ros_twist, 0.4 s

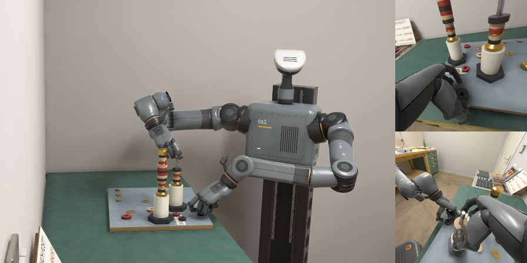R 519 -257 205, -35 34 -88, 79 61 -8, 17, tips 17 23 108, 26 68 109, 6 45 66, -13 42 58. L 532 -145 30, -25 -35 -90, -89 45 7, 28, tips 17 -16 108, 27 -77 109, 6 -44 75, -13 -40 67. Camera 2174 550 648, -90 -40 -18, -41 91 4

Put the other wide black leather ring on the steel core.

right_twist: {linear: {x: 0.001, y: -0.001, z: -0.080}, angular: {x: 0.00, y: 0.00, z: 0.00}}
right_gripper: {position: 0.002}
right_thumb: {thumb_x: 0.000, thumb_y: 0.000, thumb_z: 0.000}
right_index: {index_x: 0.000, index_y: 0.000, index_z: 0.000}
right_middle: {middle_x: 0.000, middle_y: 0.000, middle_z: 0.000}
right_ring: {ring_x: 0.000, ring_y: 0.000, ring_z: 0.000}
left_twist: {linear: {x: 0.000, y: 0.000, z: 0.000}, angular: {x: 0.00, y: 0.00, z: 0.00}}
left_gripper: {position: 0.028}
left_thumb: {thumb_x: 0.000, thumb_y: 0.000, thumb_z: 0.000}
left_index: {index_x: 0.000, index_y: 0.000, index_z: 0.000}
left_middle: {middle_x: 0.000, middle_y: 0.000, middle_z: 0.000}
left_ring: {ring_x: 0.000, ring_y: 0.000, ring_z: 0.000}
